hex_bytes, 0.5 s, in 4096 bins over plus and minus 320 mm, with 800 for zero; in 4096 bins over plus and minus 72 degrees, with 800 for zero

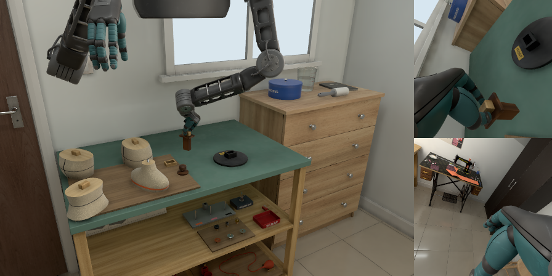R -195 95 691, 7 100 0, 1 0 -100, 96, tips 15 -12 123, 21 106 124, 4 106 125, -13 107 122. L -93 504 1308, -38 89 26, -57 -1 -82, 5, tips 16 -34 124, 16 -63 125, 7 -45 62, -10 -43 56. Base. Camera 649, 0 38 93, 100 1 0

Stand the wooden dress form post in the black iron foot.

800800800800800800000800800800800800800800800800800800800800800800800800800FFF8008008008008008008008008008008008007C88F6997
